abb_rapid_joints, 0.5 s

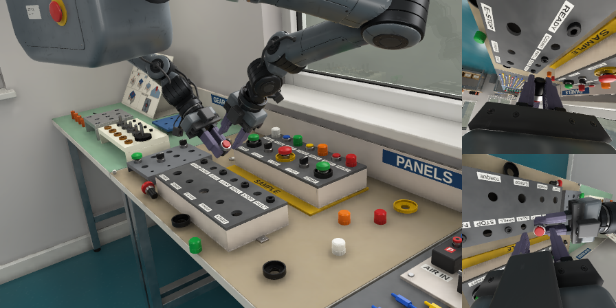R joints 64 47 -101 123 -37 -15 -32, 309 -27 206, 0 61 -79, 0 79 61, 43. L joints 60 45 -109 115 -20 -9 48, 310 12 160, 0 -71 -70, 100 0 0, 20. Torso joints 589. Base. Camera -474 -803 601, 66 66 -37, 67 -73 -10
T_ROB_R: MoveAbsJ [63.5,46.9,-100.7,123.1,-36.6,-15.1,-32.1], vmax, fine, tool0;
T_ROB_R: g_MoveTo 43.1;
T_ROB_L: MoveAbsJ [60.0,45.1,-108.6,115.0,-20.0,-8.7,47.9], vmax, fine, tool0;
T_ROB_L: g_MoveTo 20.4;
Set_torso [588.8];
Set_base [0.0,0.0,0.0];

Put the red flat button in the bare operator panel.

T_ROB_R: MoveAbsJ [61.9,44.6,-101.1,120.9,-35.4,-16.1,-33.1], vmax, fine, tool0;
T_ROB_L: MoveAbsJ [60.1,45.1,-108.6,115.0,-20.1,-8.8,48.0], vmax, fine, tool0;
T_ROB_L: g_MoveTo 0.0;
